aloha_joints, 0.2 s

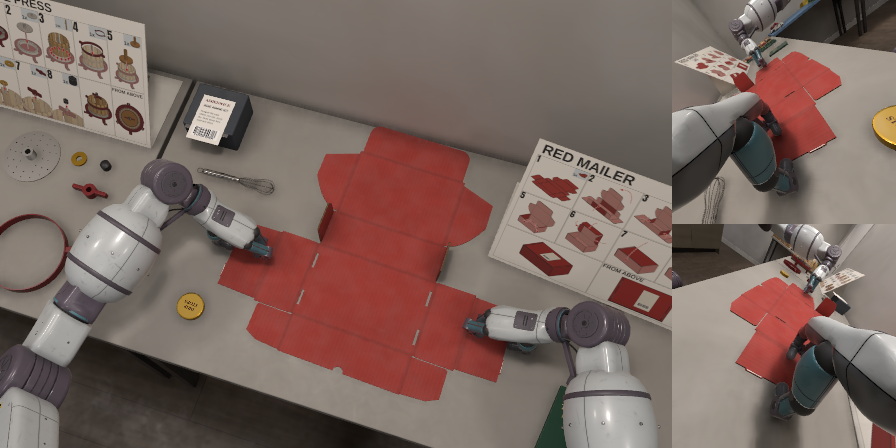R joints 64 45 -41 79 98 -78 -75, 717 -275 804, -1 12 -99, 0 99 12, 29, tips 24 23 134, 25 91 135, 8 54 93. L joints 58 38 -27 78 88 -86 -75, 722 277 804, 0 -12 -99, -1 99 -12, 29, tips 24 -23 134, 25 -91 135, 8 -54 93. Torso joints 473. Base. Camera 325 -127 2194, 35 16 -92, 35 -94 -3
[1.016, 0.663, -0.472, 1.366, 1.536, -1.504, -1.302, 0.25, 0.024, -0.023, 0.134, 0.025, -0.091, 0.135, 0.008, -0.054, 0.093, 1.114, 0.778, -0.719, 1.373, 1.714, -1.366, -1.315, 0.25, 0.024, 0.023, 0.134, 0.025, 0.091, 0.135, 0.008, 0.054, 0.093, 0.473, 0.000, 0.000, 0.000]

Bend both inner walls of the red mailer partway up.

[1.019, 0.660, -0.471, 1.380, 1.543, -1.507, -1.287, 0.22, 0.024, -0.025, 0.133, 0.025, -0.090, 0.135, 0.009, -0.055, 0.093, 1.116, 0.780, -0.715, 1.391, 1.719, -1.367, -1.301, 0.23, 0.024, 0.025, 0.133, 0.025, 0.090, 0.135, 0.008, 0.054, 0.093, 0.472, 0.000, 0.000, 0.000]
